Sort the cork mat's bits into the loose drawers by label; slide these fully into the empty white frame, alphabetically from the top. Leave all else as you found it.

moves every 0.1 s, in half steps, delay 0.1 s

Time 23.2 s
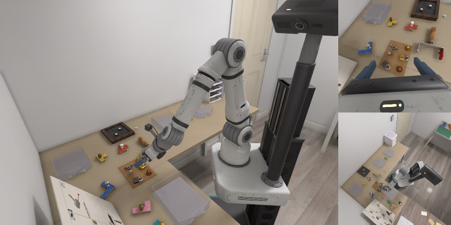C528 R463646415441574531546500589103e553534427

R512556512494498490460
R506544506496498494460
R502526502
hold
hold
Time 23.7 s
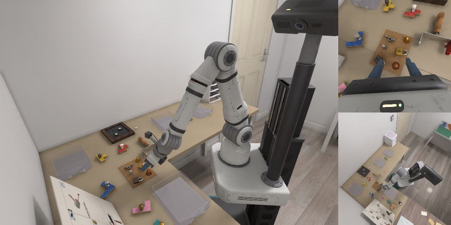C528 R464659418446580527545500589058e545536425

hold
hold
R500516500
R500534500
R500546500
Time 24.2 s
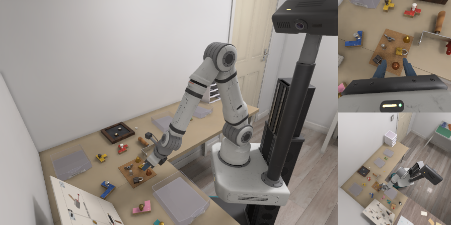C528 R465661418446580527545500589045e545536425

R500542500
R502534500
R500526500
R500514500
hold
